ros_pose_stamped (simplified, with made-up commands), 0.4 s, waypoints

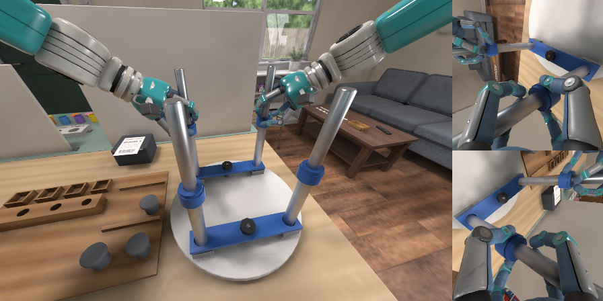R 533 -156 1014, 29 70 -66, 83 16 54, 31, tips 0 -32 123, 13 0 116, 0 13 116, -33 0 123. L 516 23 1013, 23 -73 -65, -81 22 -54, 30, tips 0 31 123, 12 0 117, 0 -13 116, -34 0 123. Base. Head -8 36. Camera 163 -12 1171, 80 -11 -59, -14 -99 0
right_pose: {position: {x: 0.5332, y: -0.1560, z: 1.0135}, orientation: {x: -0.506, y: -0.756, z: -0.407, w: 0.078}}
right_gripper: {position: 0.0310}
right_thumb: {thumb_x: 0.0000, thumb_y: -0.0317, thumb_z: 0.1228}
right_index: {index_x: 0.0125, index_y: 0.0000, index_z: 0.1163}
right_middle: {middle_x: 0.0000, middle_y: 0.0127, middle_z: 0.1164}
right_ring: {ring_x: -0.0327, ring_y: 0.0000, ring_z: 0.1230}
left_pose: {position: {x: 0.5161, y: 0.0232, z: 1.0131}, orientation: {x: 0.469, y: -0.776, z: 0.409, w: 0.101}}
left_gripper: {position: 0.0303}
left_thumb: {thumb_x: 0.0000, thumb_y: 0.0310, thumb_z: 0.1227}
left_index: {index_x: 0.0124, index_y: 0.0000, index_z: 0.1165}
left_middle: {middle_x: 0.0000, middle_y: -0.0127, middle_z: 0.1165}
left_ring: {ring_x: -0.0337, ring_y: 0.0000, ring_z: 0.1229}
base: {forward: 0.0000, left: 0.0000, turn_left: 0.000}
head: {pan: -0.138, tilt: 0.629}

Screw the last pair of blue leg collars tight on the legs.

right_pose: {position: {x: 0.5374, y: -0.1579, z: 1.0139}, orientation: {x: -0.646, y: -0.641, z: -0.414, w: -0.003}}
right_gripper: {position: 0.0162}
right_thumb: {thumb_x: 0.0000, thumb_y: -0.0166, thumb_z: 0.1183}
right_index: {index_x: 0.0124, index_y: 0.0000, index_z: 0.1163}
right_middle: {middle_x: 0.0000, middle_y: 0.0125, middle_z: 0.1164}
right_ring: {ring_x: -0.0106, ring_y: 0.0000, ring_z: 0.1154}
left_pose: {position: {x: 0.5087, y: 0.0226, z: 1.0134}, orientation: {x: 0.288, y: -0.862, z: 0.371, w: 0.190}}
left_gripper: {position: 0.0150}
left_thumb: {thumb_x: 0.0000, thumb_y: 0.0171, thumb_z: 0.1180}
left_index: {index_x: 0.0121, index_y: 0.0000, index_z: 0.1161}
left_middle: {middle_x: 0.0000, middle_y: -0.0126, middle_z: 0.1165}
left_ring: {ring_x: -0.0097, ring_y: 0.0000, ring_z: 0.1146}
